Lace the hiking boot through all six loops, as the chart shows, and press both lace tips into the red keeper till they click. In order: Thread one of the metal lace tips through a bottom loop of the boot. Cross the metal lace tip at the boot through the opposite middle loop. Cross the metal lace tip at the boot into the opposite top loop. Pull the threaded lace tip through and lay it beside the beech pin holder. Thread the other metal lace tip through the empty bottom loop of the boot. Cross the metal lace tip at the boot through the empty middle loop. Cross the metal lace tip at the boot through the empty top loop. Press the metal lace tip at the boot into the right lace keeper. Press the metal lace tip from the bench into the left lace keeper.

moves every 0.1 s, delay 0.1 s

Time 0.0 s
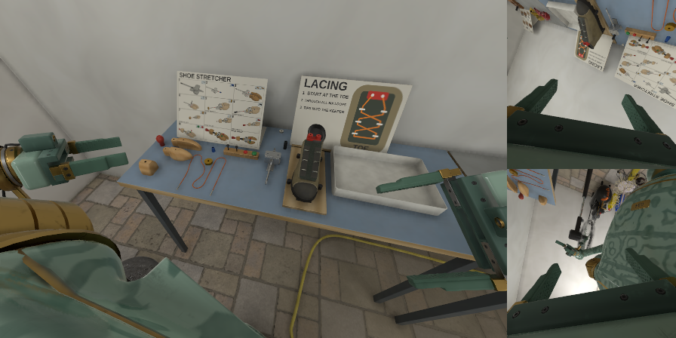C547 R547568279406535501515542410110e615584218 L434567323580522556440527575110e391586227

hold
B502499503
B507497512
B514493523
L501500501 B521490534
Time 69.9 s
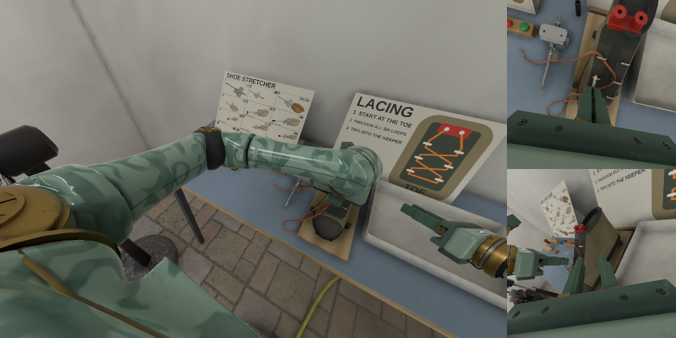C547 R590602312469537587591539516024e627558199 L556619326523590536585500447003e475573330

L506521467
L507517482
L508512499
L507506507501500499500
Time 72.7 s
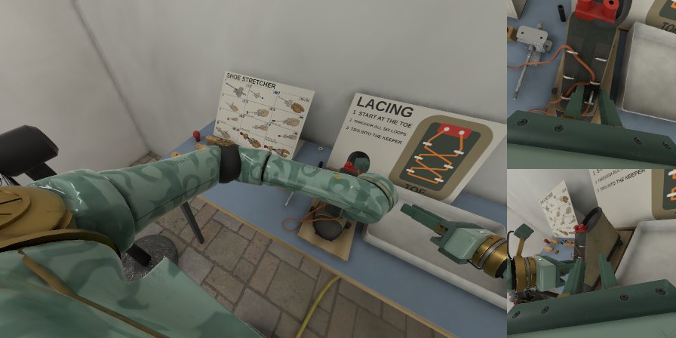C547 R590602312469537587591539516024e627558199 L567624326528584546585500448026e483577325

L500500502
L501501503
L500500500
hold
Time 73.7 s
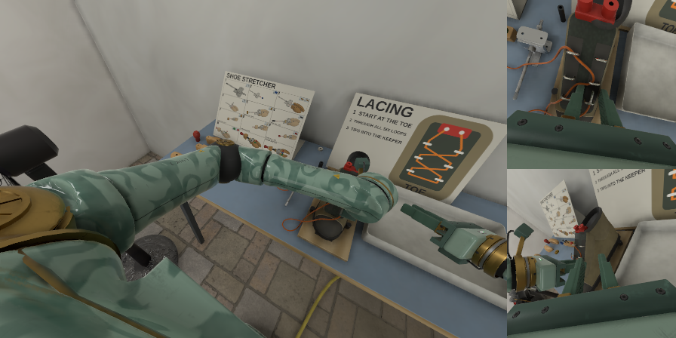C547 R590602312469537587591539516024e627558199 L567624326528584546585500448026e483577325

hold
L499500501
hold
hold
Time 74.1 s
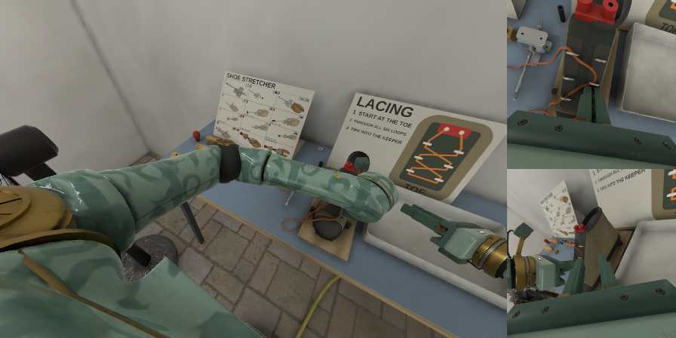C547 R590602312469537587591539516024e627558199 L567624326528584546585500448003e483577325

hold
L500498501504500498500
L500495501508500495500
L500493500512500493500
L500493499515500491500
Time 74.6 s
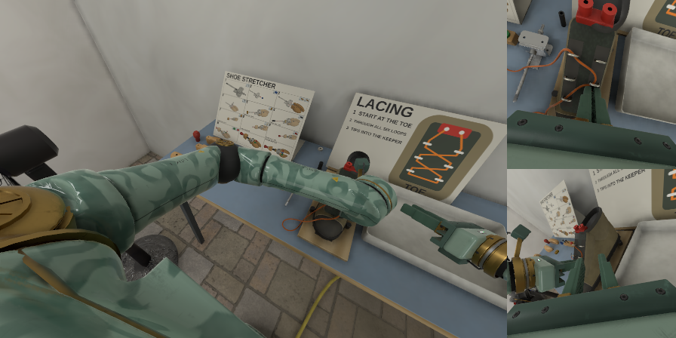C547 R590602312469537587591539516024e627558199 L567623326531580551585500448003e482578325

L500494499516501490500
L500495498516501490500
L499494498515500491500
L500492500512501492500e498501500
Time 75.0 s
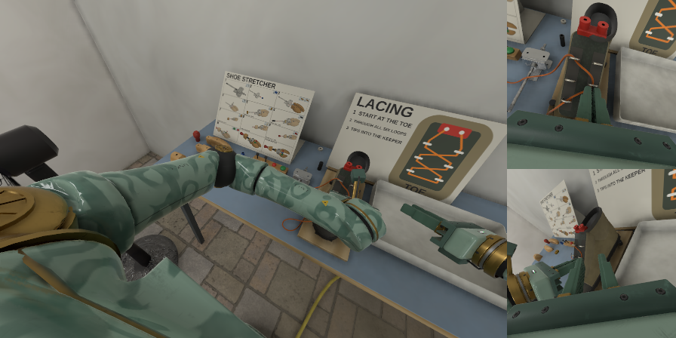C547 R590602312469537587591539516024e627558199 L567620326541562567585500447003e480581324

L502485502506509490500e488487513
L504479505501517488500e475475524
L505477506497522488500e467468528
R496500502500500500522 L506479506494524489500e465467525
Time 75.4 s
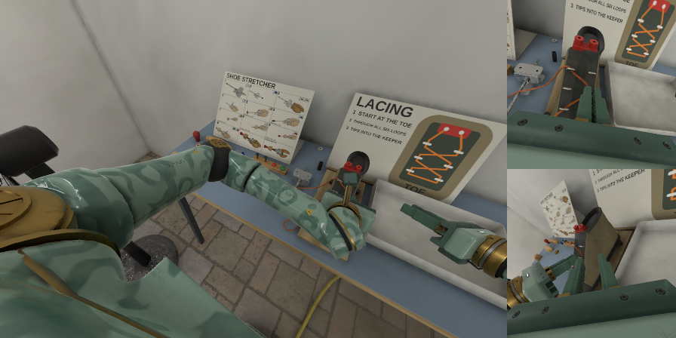C547 R590602312469537587591539516024e627558199 L568615327557548567578493438003e475577329

R482502512502499500500 L507481505493525489500e464469521
R466505524504497500500 L507481505493525489500
R457506531504497500500 L506481505492526489500
R459505529504497500500 L505482505493524490500
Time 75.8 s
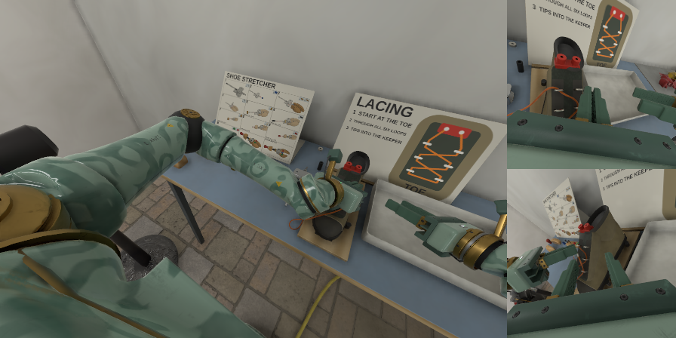C547 R582603317467535588590538519046e625565204 L571607329583541539550476417003e461565338

R474502517 L503488503496515494500
R491500505 L501494501498506498500
hold
hold
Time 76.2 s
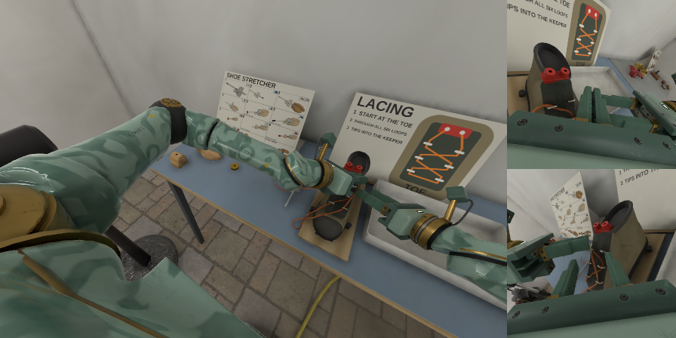C547 R571605325464532588590538523046e621574213 L572602331593534516528466410003e454561339

hold
hold
hold
hold
hold
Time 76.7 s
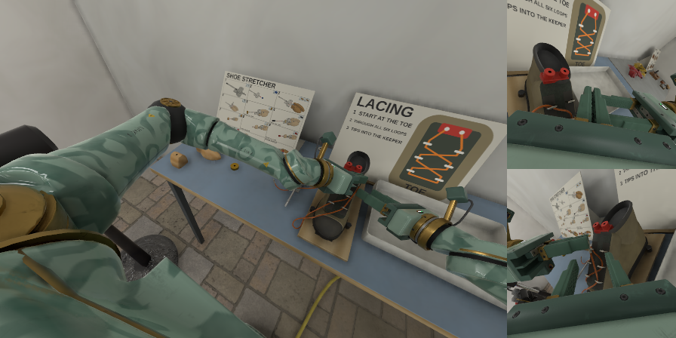C547 R571605325464532588590538523046e621574213 L572602331593534516528466410003e453561339

R496501508501500500468 L499500500
R494503514
R494503514
R496502509
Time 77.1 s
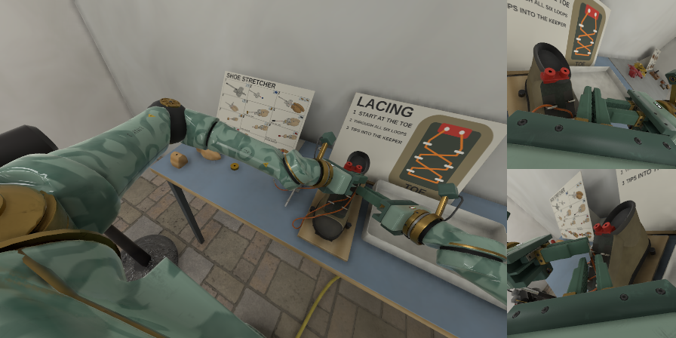C547 R570606329464531588590538523014e620576215 L572602331593534516528466410003e453561339

R498501504 L500499499
R499500501
hold
R499499500500500500486
hold
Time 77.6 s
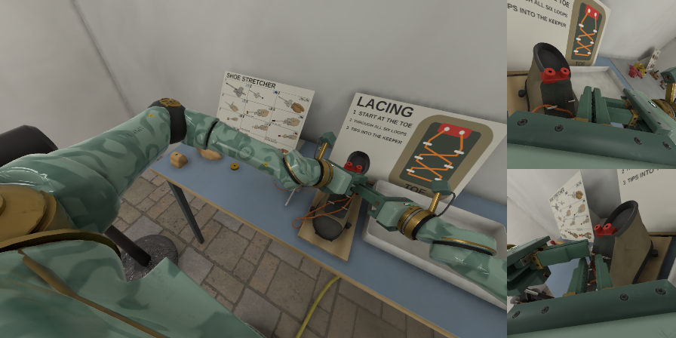C547 R569606330464531588590537523014e619576218 L572602331593534516528466410003e453561339

R500500499
hold
hold
hold
L500499500500500500517
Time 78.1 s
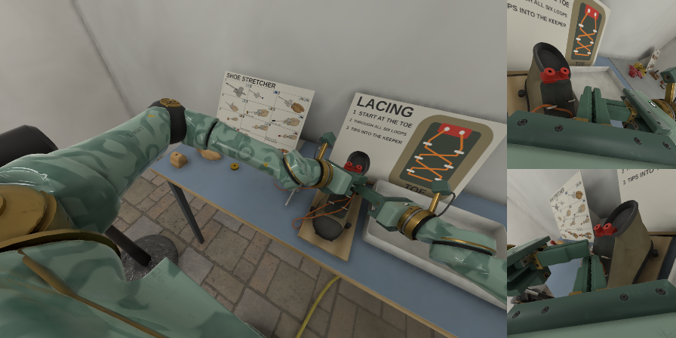C547 R569606330464531588590538523003e619577218 L572602331593534516528466410003e453561339

hold
hold
hold
L491496500500500500504
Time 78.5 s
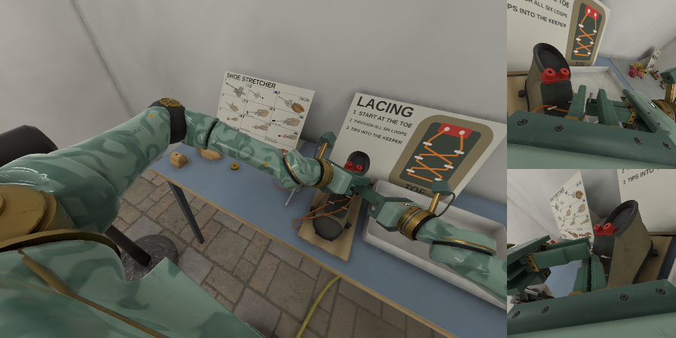C547 R569607330464531588590538523003e619577218 L572602331593534516528466410020e453561339

R500499500 L477490500
R498500499498505497500 L463491505499500500500e464488502
R496503497493514493500 L455498513498501501500
R495504495490522491500e484526508 L452504519498501501500
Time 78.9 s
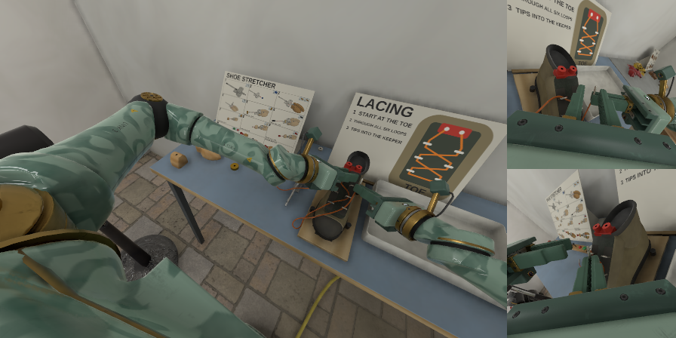C547 R569607330470535589592535518003e618578218 L561599333593534515528465411024e445559340

R496504494488525490500e480523518 L451507521497501501500
R496504494487524490500e478518527 L451508521497501502500
R495505494484522491500 L452508521497501502500
R494506493480519493500 L462506516
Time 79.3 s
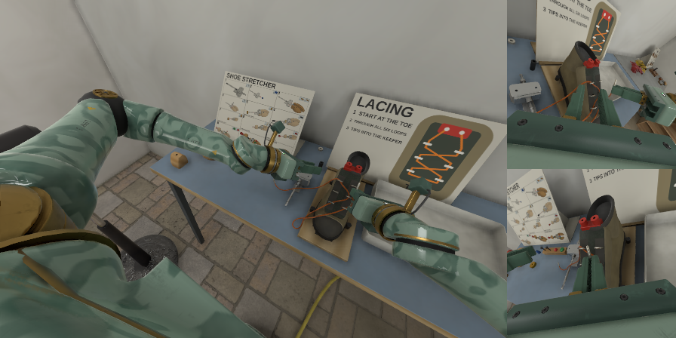C547 R567610328505553585596522481003e611587224 L541602341592537513528462412024e424556337

R494506492476515496500 L481503508
R494506492473510499500
R495506492471506503500e483486535
R494506492471504505500e487481531
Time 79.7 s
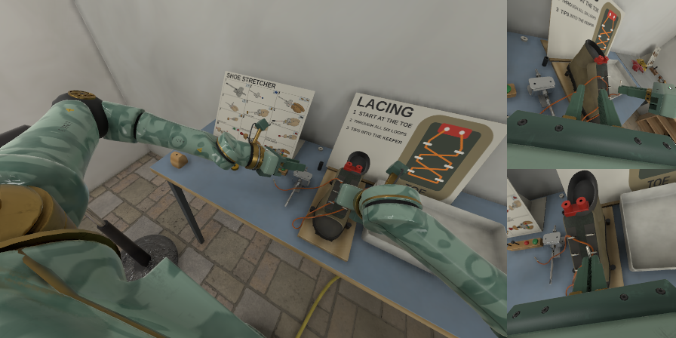C547 R565612325521578559591506459003e601588239 L534603345592538512527461412024e416555333

R493506492471502507500
R494506493472501508500
R495506493472501508500
R496504494479501506500
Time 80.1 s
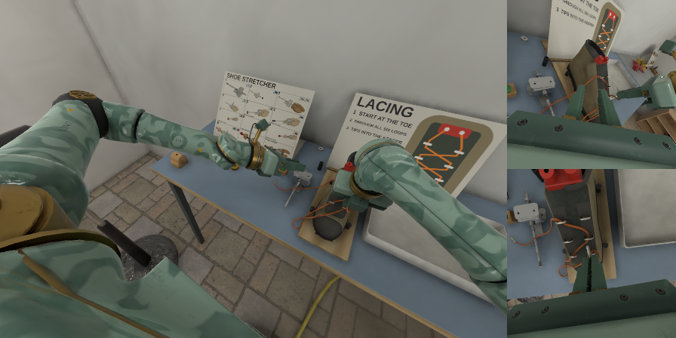C547 R563616322514597522590497456003e595580251 L534603345592538512527461412024e416555333

R497500497490500503500
R499499498497500501500
hold
R500500500
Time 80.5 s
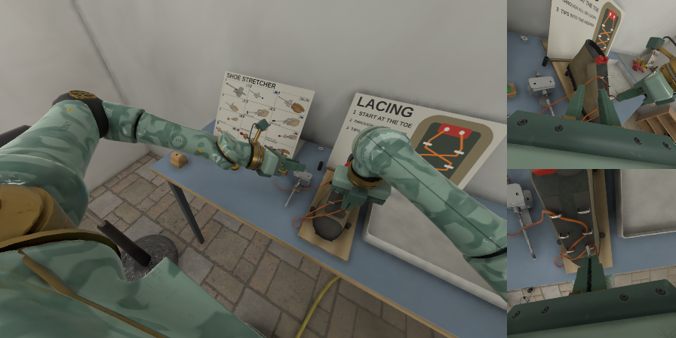C547 R562616321510599507590494456003e593575256 L534603345592538512527461412024e416555334

hold
R493501505500498499500
R482504513498494496500
R481507516498493496500
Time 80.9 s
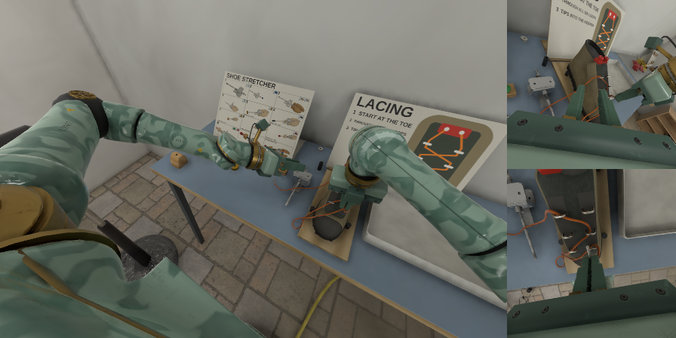C547 R560617322511599507590493458003e591575257 L534603345592538512527461412024e416555334

R489509513
R498509509501500500500
R501506507502504502500
R501503506504506503500
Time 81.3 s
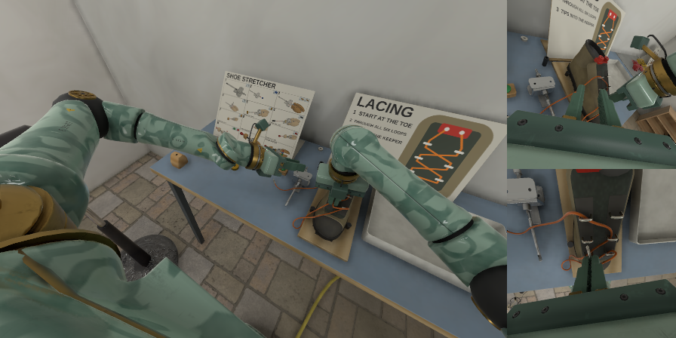C547 R556621328513599506592490462003e583576262 L534603345592538512527461412024e416555334

R501501506506506502500
R502500505508505500500
R502499504509503498500
R501500503509502497500
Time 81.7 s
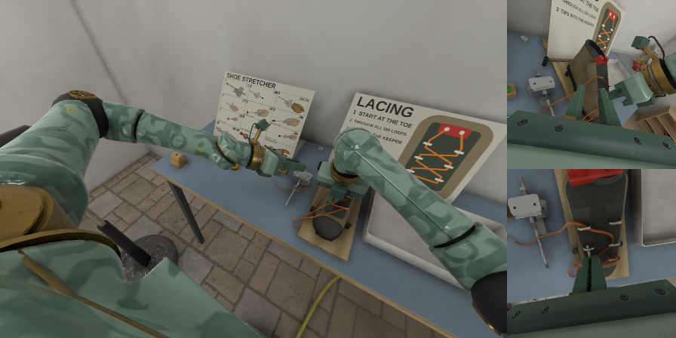C547 R557621330512598514588496454003e584577261 L534603345592538512527461412024e416555333

R500500503510502497500
R501500503510502497500
R502499504509502497500
R502498505509502496500
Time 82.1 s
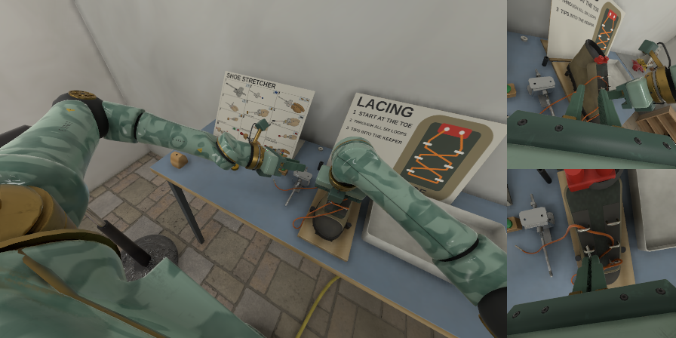C547 R557622332517595527587499451003e586580258 L534603345592538512527461412024e416555333

R502498505509502496500
R501499503508501497500
R501499501
R500499500501500500523
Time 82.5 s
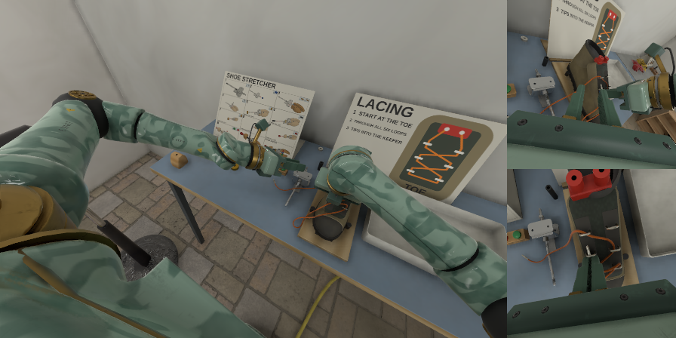C547 R558621333522590537586500449003e587582256 L534603345592538512527461412024e416555333

hold
hold
R500500499
R501500500496500501500
